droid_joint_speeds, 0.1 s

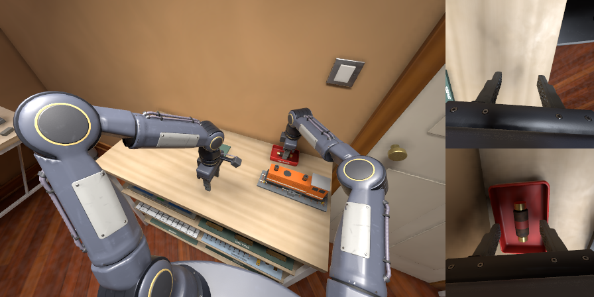R joints 3 73 36 39 -58 75 -61, 703 -127 46, 15 -1 -99, -98 9 -15, 62. L joints 5 24 23 111 -34 58 -62, 410 152 116, 0 0 -100, -98 19 0, 57. Torso joints 448. Base. Camera 52 20 683, 67 17 -72, 25 -97 0

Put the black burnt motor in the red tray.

[-0.12, -0.31, 0.01, -0.05, 0.19, 0.57, -0.08, 0.27, 0.00, 0.00, 0.00, 0.00, 0.00, 0.00, 0.00, 0.48, 0.001, 0.000, 0.000, 0.00]
